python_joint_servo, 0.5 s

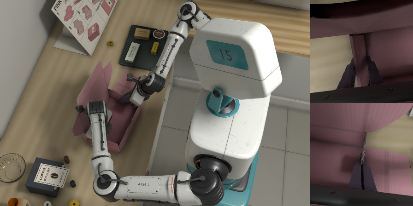R joints 81 45 -115 121 28 -69 101, 482 -191 846, 58 -4 -81, -7 -100 0, 3. L joints 70 13 -83 78 71 -88 60, 488 32 851, 0 0 -100, -7 -100 0, 27. Torso joints 405. Base. Camera 83 718 2399, 14 -51 -85, -95 -30 2
right.servo_j([1.405, 0.784, -2.015, 2.103, 0.489, -1.203, 1.765])
right.gripper.move(0.003)
left.servo_j([1.226, 0.230, -1.455, 1.357, 1.234, -1.531, 1.045])
left.gripper.move(0.027)
torso.move(0.405)
base.move(0.000, 0.000, 0.000)

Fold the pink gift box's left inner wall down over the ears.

right.servo_j([1.397, 0.780, -2.029, 2.092, 0.481, -1.193, 1.772])
left.servo_j([1.226, 0.242, -1.452, 1.359, 1.239, -1.535, 1.033])
left.gripper.move(0.015)
